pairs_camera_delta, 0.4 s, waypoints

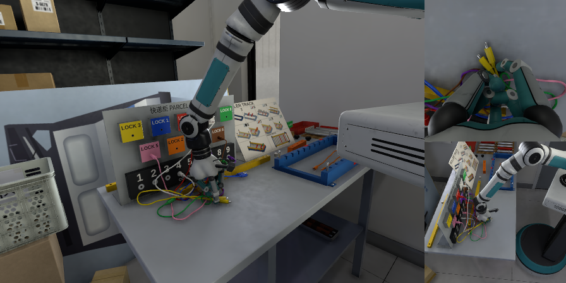R 5 184 722, 24 93 27, -97 22 7, 25, tips 0 17 121, 16 -5 146, -15 -21 75, 12 -15 97, -15 -5 147. Base. Camera 386, -7 -96 -27

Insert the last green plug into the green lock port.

position x=+1 y=+1 z=+0 rotation rx=+0.1 ry=+0.0 rz=+0.0 grip=+7 thumb thumb_x=+0 thumb_y=+11 thumb_z=-17 index index_x=+0 index_y=+0 index_z=+0 middle middle_x=+2 middle_y=+3 middle_z=+15 ring ring_x=+0 ring_y=-2 ring_z=-4 little little_x=+0 little_y=-1 little_z=+0 | base forward=+0 left=+0 turn_left=+0.0
